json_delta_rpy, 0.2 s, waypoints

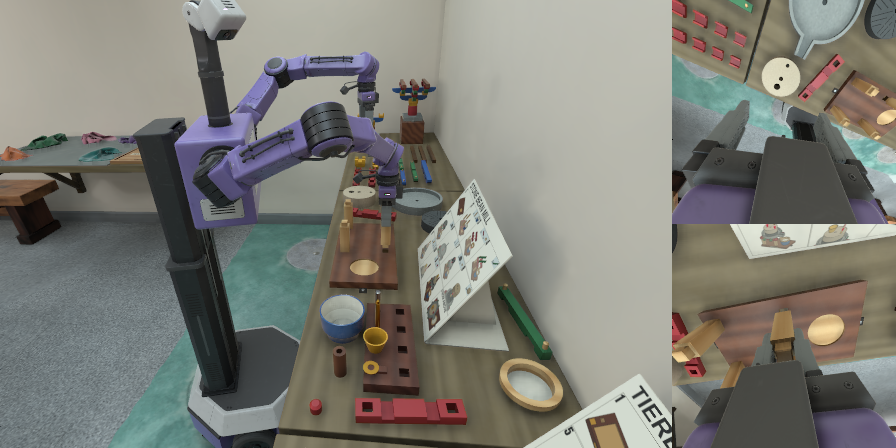R 523 -112 918, 0 0 -100, -25 -97 0, 29. L 557 319 1117, -1 1 -100, 0 -100 -1, 94. Base. Camera 247 -1053 1434, 11 87 -47, 99 -15 -4

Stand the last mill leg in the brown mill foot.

{"right": {"position": {"x": 1.2, "y": -1.4, "z": -0.6}, "rotation": {"roll": -0.1, "pitch": 0.0, "yaw": -0.1}, "grip": 0.00}, "base": {"forward": 0.1, "left": 0.0, "turn_left": 0.0}}
